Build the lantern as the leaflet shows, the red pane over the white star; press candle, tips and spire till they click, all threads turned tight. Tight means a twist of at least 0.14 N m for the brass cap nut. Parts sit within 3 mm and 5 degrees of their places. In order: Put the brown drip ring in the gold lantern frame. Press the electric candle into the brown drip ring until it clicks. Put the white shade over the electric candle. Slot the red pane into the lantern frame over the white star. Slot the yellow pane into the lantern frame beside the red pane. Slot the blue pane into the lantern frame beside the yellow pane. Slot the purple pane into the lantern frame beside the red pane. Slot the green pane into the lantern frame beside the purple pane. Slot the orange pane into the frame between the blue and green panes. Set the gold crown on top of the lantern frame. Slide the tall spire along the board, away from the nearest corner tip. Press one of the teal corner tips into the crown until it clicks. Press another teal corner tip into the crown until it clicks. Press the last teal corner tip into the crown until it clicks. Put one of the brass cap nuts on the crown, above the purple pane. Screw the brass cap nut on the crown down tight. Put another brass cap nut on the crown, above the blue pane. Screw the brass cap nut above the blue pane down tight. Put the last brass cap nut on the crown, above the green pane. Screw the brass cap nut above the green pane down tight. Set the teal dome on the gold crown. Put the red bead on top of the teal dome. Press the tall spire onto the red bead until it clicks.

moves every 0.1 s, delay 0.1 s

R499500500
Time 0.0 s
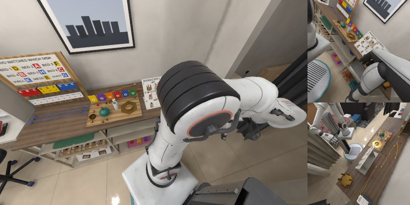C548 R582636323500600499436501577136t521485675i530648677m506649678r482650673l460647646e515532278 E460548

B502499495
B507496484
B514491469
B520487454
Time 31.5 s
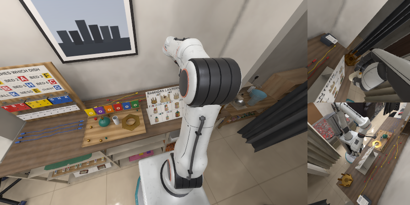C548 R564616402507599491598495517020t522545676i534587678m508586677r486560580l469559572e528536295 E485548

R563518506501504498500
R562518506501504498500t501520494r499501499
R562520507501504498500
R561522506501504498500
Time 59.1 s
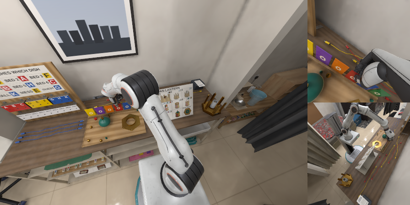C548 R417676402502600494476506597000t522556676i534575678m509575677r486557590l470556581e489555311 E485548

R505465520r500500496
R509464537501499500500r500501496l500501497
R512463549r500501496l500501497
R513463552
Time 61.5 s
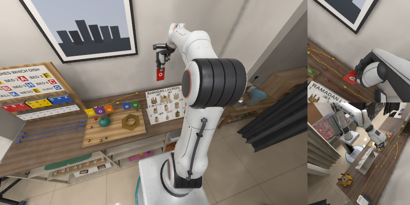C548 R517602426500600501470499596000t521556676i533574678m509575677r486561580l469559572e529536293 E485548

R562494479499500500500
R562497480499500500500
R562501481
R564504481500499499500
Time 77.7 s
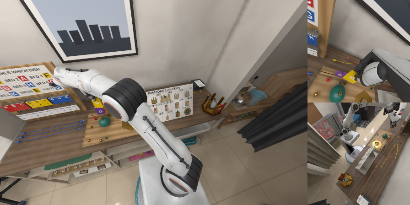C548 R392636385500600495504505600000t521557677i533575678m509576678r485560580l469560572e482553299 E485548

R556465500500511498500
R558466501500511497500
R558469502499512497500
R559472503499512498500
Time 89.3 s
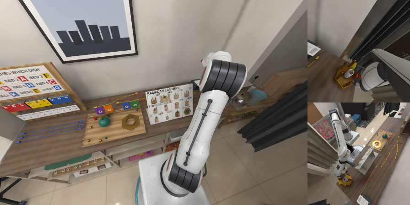C548 R621638411504600499599496514022t521545676i533588678m509588678r486557594l469555584e549547312 E485548

R441472505499486502500
R441473506499485502500
R439474507499484502500
R440476507499485502500
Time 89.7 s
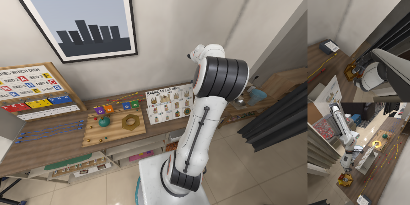C548 R595626414504600499593497536022t521545676i533588678m509588678r486557594l469555584e539540302 E485548

R440479508499486502500
R438481509499485503500
R437484509499485503500
R437485510499485502500
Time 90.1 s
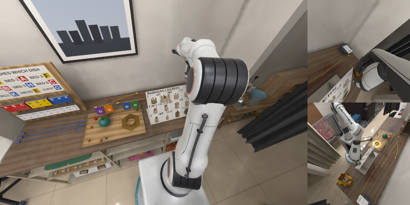C548 R568618418503600498583499556022t521545676i533588678m509588678r486557594l469555584e533537296 E485548

R437488512499485502500
R436490513500485502500
R437494512500485502500
R437497511499485502500
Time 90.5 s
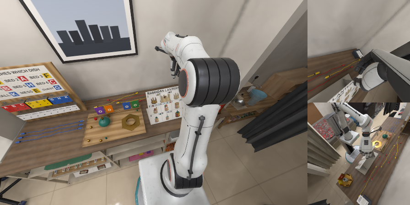C548 R540613424503600498568500573022t521545676i533588678m509588678r486557594l469555584e528536295 E485548

R437501509499485502500
R435505507500484503500
R437510502500484503500
R437516498500483502500
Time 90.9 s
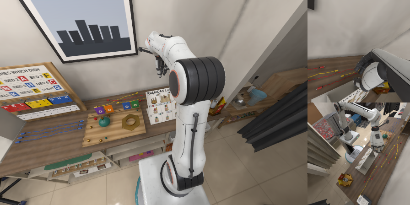C548 R513614427502600496550502587022t521545676i533588678m509588678r486557594l469555584e523538298 E485548

R439520494500483502500
R441525490499484503500
R444530487499485503500
R447534484500485502500
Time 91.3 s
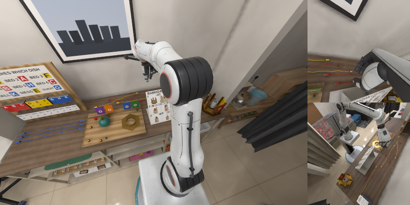C548 R486624425502600495527504596022t521545676i533588678m509588678r486557594l469555584e518539299 E485548

R450535482500485502500
R451536481500485502500
R450537480499485503500
R451537481499486503500
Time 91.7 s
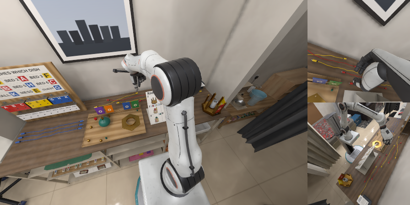C548 R463640417503600495504505600022t521545676i533588678m509588678r486557594l470555584e513540300 E485548

R451538481499486502500
R452537481500486502500
R456536482500487502500
R472532488500491502500
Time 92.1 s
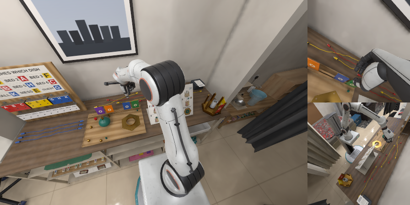C548 R442656409503600494482506598022t521545676i533588678m509588678r486557594l470555584e505544304 E485548

R487526494500496502500
R497516498
R501505500500500502500
hold
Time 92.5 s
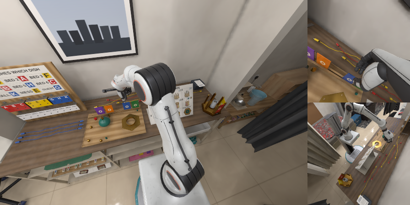C548 R435665407502600494476506597022t521545676i533588678m509588678r486557594l470555584e500547307 E485548

hold
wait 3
R502499500
hold
R502499500
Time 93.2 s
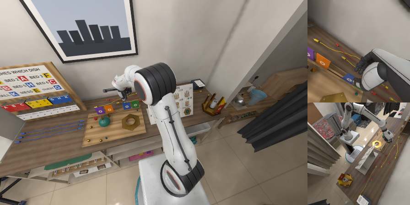C548 R436665407501600494476506597022t521545676i533588678m509588678r486557594l470555584e501547308 E485548

hold
hold
R502510499
R503521499499500499500t501502500i500498500m500497500
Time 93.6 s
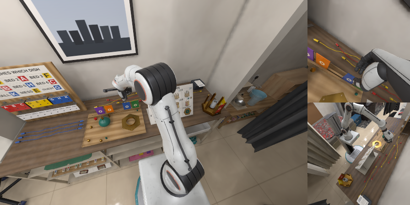C548 R436666407501600494476506597022t521545676i533588678m509588678r486557594l470555584e501547308 E485548

R503526498t501504500i500496500m500495500
R501520499m500495500
R502512498t500503500i500496500m500495500
Rt500503501i500496501m500495500
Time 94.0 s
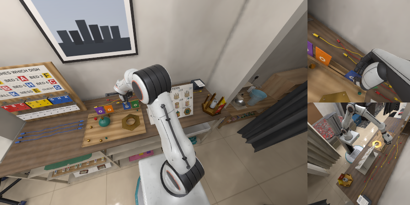C548 R436676407502600493476508597014t522548676i533584678m509583678r486557594l470555584e498550311 E485548

Ri500496501m500495500
Rt500504500i500494500m500495500
Rt500506500i500493500m500495500
Rt500506500i500494500m500496500
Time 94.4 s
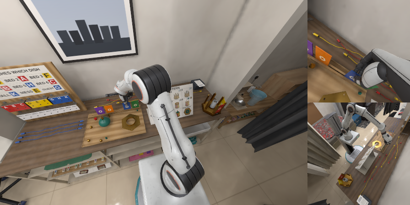C548 R437676407502600493476507597004t522552677i534578679m509577678r486557594l470555584e498550312 E485548

Rt500501499i500498499m500499499
Rt500509496i499495497m500495497r500501498l501500499
R501497500t502518493i498491496m499491495r500500496l501501496
R500486501t503525490i497488495m499488494r500500496
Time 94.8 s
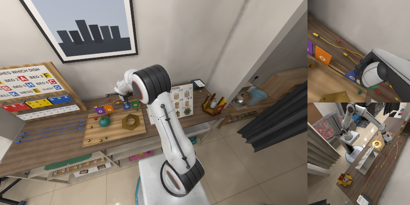C548 R437676407502600493476507597000t522555676i534575678m509575678r486557592l470556584e498550312 E485548

R501473506t502524491r500500496l501501496
R503469523501502500500r500500496l501501497
R506472542501504500500r500501496l500501497
R508475555500505500500r500501496l500501497
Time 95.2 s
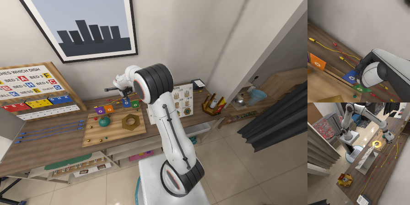C548 R437666414502600494478506597000t522556676i533574678m510574677r486557587l470557578e499549311 E485548

R508475559500505500500
R510474560501506500500r499501496l500501497
R514474556502507500500
R522472551503507500500r500501497l500501497
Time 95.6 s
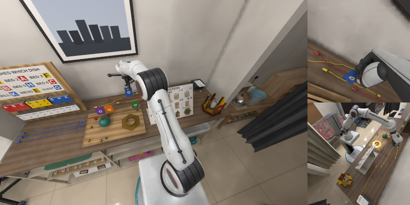C548 R441655439502600493487507599000t522556676i533574678m510574677r486558582l470559575e498559323 E485548

R532469545503507500500t503523492r500502498
R544468534503508500500
R552469520502508500500
R558470506502507500500r499502499
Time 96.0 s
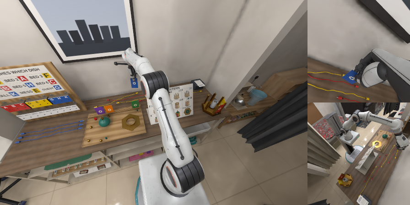C548 R456643457502600495498505600000t522556676i534574678m510574678r486560580l469559572e501567332 E485548

R560473496502506500500
R560475490502506500500
R561475487501506499500
R559476487500506499500
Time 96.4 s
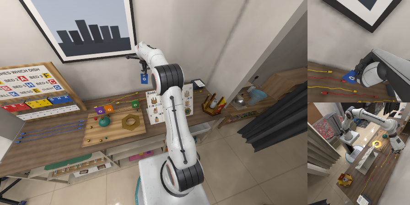C548 R482631455500600498508502600000t522556676i534574678m510574678r485561579l469559572e512556326 E485548

R559477487500506499500
R561476487500506499500
R561476487500506499500
R561476487500506499500
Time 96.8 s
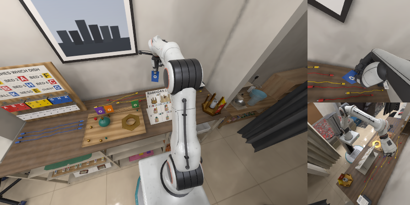C548 R508621450501600499516501599000t522556676i534574678m510574678r485561579l469559572e521547316 E485548

R560477487500506499500
R560476487500506499500
R559476488500506499500
R559476488500506499500
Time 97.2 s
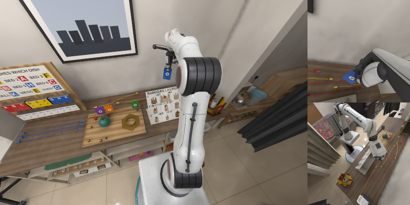C548 R534611445501600500525500597000t522556676i534574678m510574678r485561579l469559572e529542308 E485548

R559477487500506499500
R560478487500506499500
R560482487500506499500
R561487488500507499500
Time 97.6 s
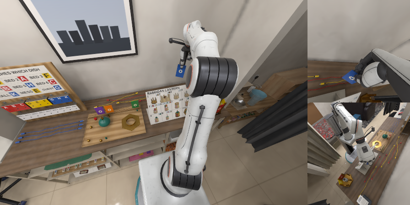C548 R561602439501600500534499594000t522556676i534574678m510574678r485561579l469559572e535540304 E485548

R563491487500507499500
R564497488501507499500
R563504488501507499500i498489496m498488494
R561511488501506499500
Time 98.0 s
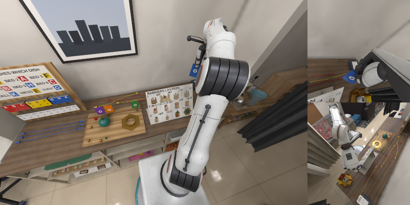C548 R588600434501600501544499590000t522556676i534574678m510574678r485561579l469559572e541541304 E485548

R561515488501506499500
R559522489501507499500
R556526490501507499500
R555531491501507499500
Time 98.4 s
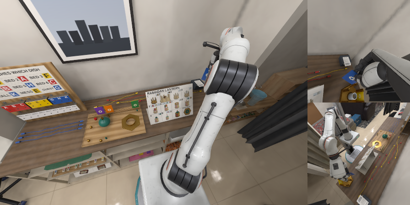C548 R615608429501600502552498585000t522556676i535574678m508574678r485561579l469559572e550544306 E485548

R555533491501506498500
R554534491501506499500
R552534491501506499500
R550533491502506498500
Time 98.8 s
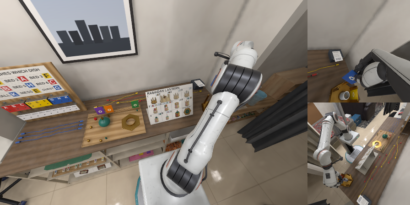C548 R639622426501600502559498580000t522556676i535574678m508574678r485561579l469559572e560550311 E485548

R544532492502506498500
R527527495
R512524497
R503513499
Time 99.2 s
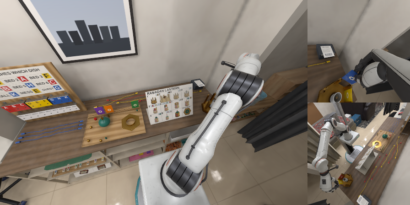C548 R655636423502600503564496577000t522556676i535574678m508574678r485561579l469559572e569557314 E485548

R499503500500501499500
hold
hold
hold
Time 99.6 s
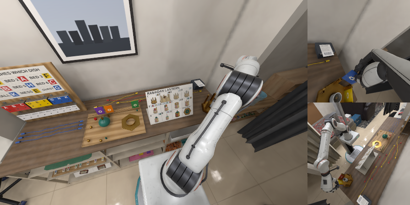C548 R655638423503600503565496576000t522556676i535574678m508574678r485561579l469559572e569558315 E485548

hold
R498498498
hold
R498498498
hold
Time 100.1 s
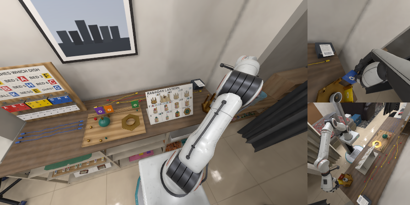C548 R655638423503600503565496576000t522556676i535574678m508574678r485561579l469559572e569557315 E485548

hold
R499506499500500498500
R500514499500500497500
R499516499500500498500
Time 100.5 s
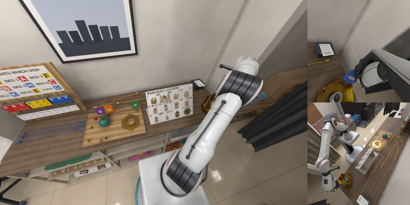C548 R655640423505600503565495576000t522556676i535574678m508574678r485561579l469559572e569557315 E485548

R499511499
R499505498
hold
hold
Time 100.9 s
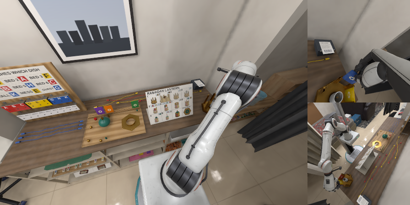C548 R655645423506600503564494576000t522556676i535574678m508574678r485561579l469559572e569558315 E485548

hold
R500509499
R500520499
R499529499
R499530499
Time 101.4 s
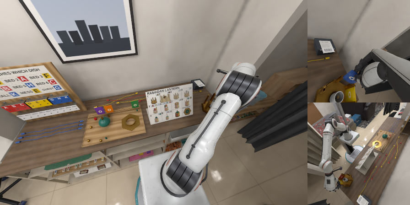C548 R655649423506600503565494576000t522556676i535574678m508574678r485561579l469559572e570559316 E485548

R499531499
R500529499
R500524499
R499520498
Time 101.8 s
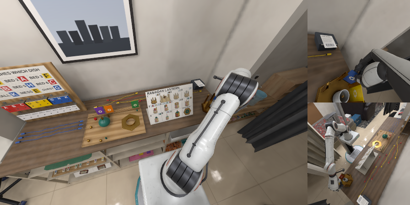C548 R655663423506600503564494576000t522556676i535574678m508574678r485561579l469559572e572563319 E485548

R499514499
R499510499t503517494i497491497m499491495
R499505499t501506498i499497499m500497498
Rt500499500i500501500m500501500
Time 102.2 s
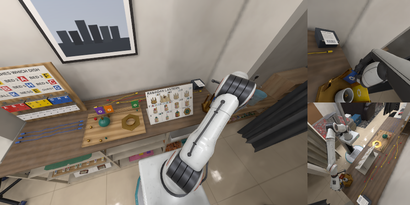C548 R655670423506600503564494576000t522556676i534575678m508575678r485561579l469559572e573565320 E485548

Rt500499500m500501500
Rt500499500i500502500m500502500
Rt500498500i500502500m500502500
Rt500495500i500507500m500507500r500499502l500499502
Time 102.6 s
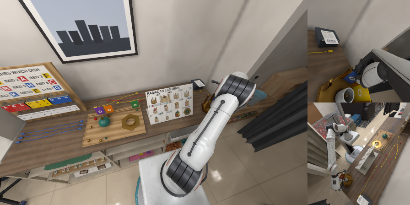C548 R655671423506600503564494576002t522553676i534577678m508577678r485561579l469559572e573565320 E485548

Rt500493500i500508500m500508500r500500505
Rt500496500r500499506l501497507
Rt500499500i499503500r501495506l501499504
Rr500496506l501498507
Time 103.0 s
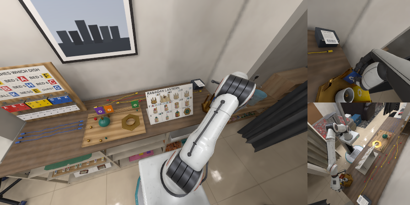C548 R655671423506600503564494576016t521547676i534585678m508585678r486560585l469557577e573565320 E485548

Rr500499506l501499506
R500497499r500501505l501498504
R500490499r500500503l501500502
R499482499
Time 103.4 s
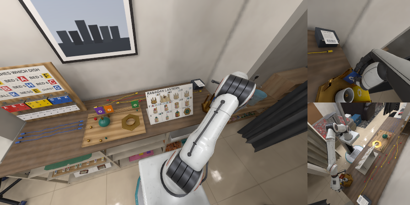C548 R655670423506600503564494576016t522548676i533585678m509585678r486557593l470555584e573565320 E485548

R499474499r500500501
R499470499
R499473499
R499481499
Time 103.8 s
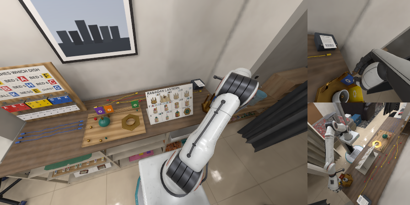C548 R655659423506600503564493576016t522548676i533585678m509585678r486557594l470555584e572562318 E485548

R499490499
R499496499
hold
hold
R487493498500498500500t500497500i500503500m500503500
